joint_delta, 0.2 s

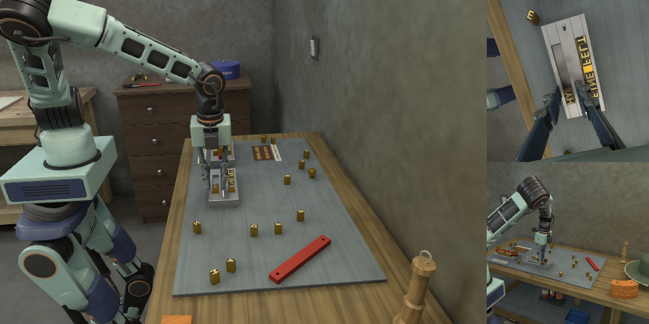R joints 75 46 74 117 -44 57 -69, 426 -96 59, 0 14 -99, 100 0 0, 28. Torso joints 416. Base. Camera 460 -929 517, 5 90 -44, 100 -7 -3

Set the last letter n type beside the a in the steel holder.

R501499502500502502499500 B500500500
